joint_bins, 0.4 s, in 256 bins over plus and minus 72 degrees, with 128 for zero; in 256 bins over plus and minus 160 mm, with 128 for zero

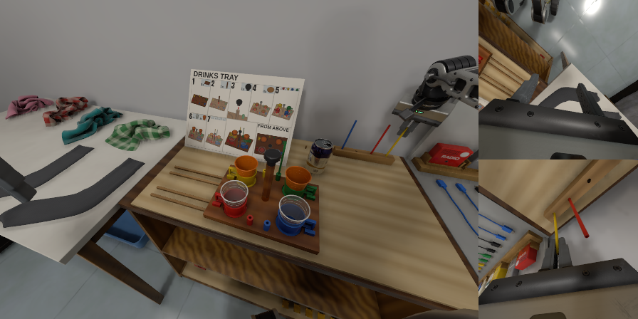R joints 92 69 -89 52 -105 78 -135, 478 -662 138, 17 -30 -94, 88 48 1, 5. L joints 118 71 -95 119 -71 105 -131, 345 300 243, 0 0 -100, 0 100 0, 75. Torso joints 344. Base. Head -13 41. Camera 122 -18 445, 73 -16 -66, -22 -98 0

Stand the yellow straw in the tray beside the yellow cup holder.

139 127 131 129 124 140 125 0 128 128 128 128 128 128 128 173 128 128 128 128 128 128
